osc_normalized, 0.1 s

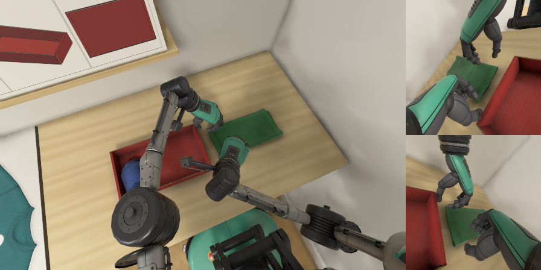R 442 -49 65, 10 -14 -98, 70 -69 17, 37, tips 15 21 125, 21 72 125, 4 73 125, -12 73 121, -28 75 109. L 561 -19 45, 2 6 -100, 48 88 6, 28, tips 15 -21 124, 22 -57 121, 4 -72 125, -13 -73 121, -28 -75 109. Base. Camera 300 103 676, 35 -14 -93, -38 -93 0

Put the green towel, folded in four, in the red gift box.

[0.000, 0.000, 0.000, 0.000, 0.000, 0.000, 0.24, 0.000, 0.000, 0.000, 0.000, 0.000, 0.000, 0.000, 0.000, 0.000, 0.000, 0.000, 0.000, 0.000, 0.000, 0.000, 0.000, 0.000, 0.000, 0.000, 0.000, 0.000, 0.47, 0.000, 0.000, 0.000, -0.001, 0.006, -0.004, 0.000, 0.000, 0.000, 0.000, 0.000, 0.000, 0.000, 0.000, 0.000, 0.000, 0.000, 0.000]
